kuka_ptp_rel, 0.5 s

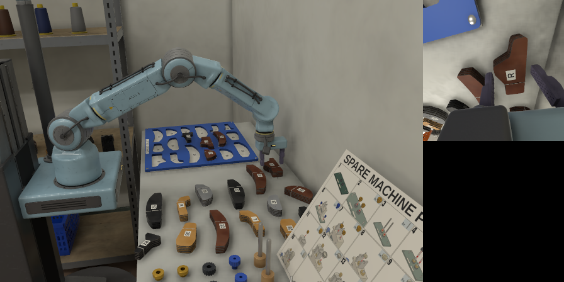R joints 11 57 17 72 -34 62 -99, 698 -31 813, 0 0 -100, 100 0 0, 59. Torso joints 468. Base. Camera 350 -1164 1367, 13 92 -37, 99 -15 -3

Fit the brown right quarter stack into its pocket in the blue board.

PTP_REL {A1 -0.03, A2 0.61, A3 -0.08, A4 0.08, A5 0.06, A6 -0.81, A7 0.37}
